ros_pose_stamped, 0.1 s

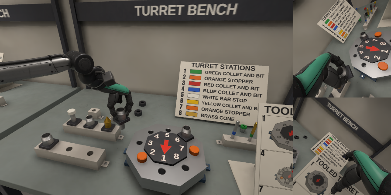R 459 -405 305, 42 0 -91, 91 -1 42, 96, tips 15 -12 123, 21 106 124, 4 106 125, -13 107 122, -28 104 102. L 615 76 164, -1 0 -100, -71 70 1, 26, tips 15 -25 124, 23 -65 125, 6 -67 125, -10 -42 56, -22 -42 51. Base. Head -1 15. Camera 185 -2 441, 90 -2 -45, -2 -100 0
right_pose: {position: {x: 0.4592, y: -0.4047, z: 0.3055}, orientation: {x: 0.693, y: 0.688, z: 0.152, w: 0.153}}
right_gripper: {position: 0.0960}
right_thumb: {thumb_x: 0.0150, thumb_y: -0.0120, thumb_z: 0.1231}
right_index: {index_x: 0.0211, index_y: 0.1057, index_z: 0.1242}
right_middle: {middle_x: 0.0040, middle_y: 0.1063, middle_z: 0.1253}
right_ring: {ring_x: -0.0125, ring_y: 0.1067, ring_z: 0.1216}
right_little: {little_x: -0.0281, little_y: 0.1044, little_z: 0.1022}
left_pose: {position: {x: 0.6147, y: 0.0760, z: 0.1644}, orientation: {x: 0.385, y: -0.923, z: -0.003, w: 0.005}}
left_gripper: {position: 0.0260}
left_thumb: {thumb_x: 0.0146, thumb_y: -0.0251, thumb_z: 0.1240}
left_index: {index_x: 0.0235, index_y: -0.0655, index_z: 0.1250}
left_middle: {middle_x: 0.0058, middle_y: -0.0666, middle_z: 0.1249}
left_ring: {ring_x: -0.0103, ring_y: -0.0421, ring_z: 0.0564}
left_little: {little_x: -0.0220, little_y: -0.0416, little_z: 0.0513}
base: {forward: 0.0000, left: 0.0000, turn_left: 0.000}
head: {pan: -0.024, tilt: 0.262}

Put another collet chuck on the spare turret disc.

right_pose: {position: {x: 0.4585, y: -0.4047, z: 0.3057}, orientation: {x: 0.693, y: 0.688, z: 0.153, w: 0.153}}
left_pose: {position: {x: 0.6248, y: 0.0291, z: 0.1623}, orientation: {x: 0.312, y: -0.950, z: -0.004, w: 0.005}}
left_gripper: {position: 0.0111}
left_thumb: {thumb_x: 0.0168, thumb_y: -0.0473, thumb_z: 0.1173}
left_index: {index_x: 0.0221, index_y: -0.0545, index_z: 0.1218}
left_middle: {middle_x: 0.0060, middle_y: -0.0559, middle_z: 0.1208}
left_ring: {ring_x: -0.0106, ring_y: -0.0419, ring_z: 0.0567}
left_little: {little_x: -0.0215, little_y: -0.0416, little_z: 0.0511}
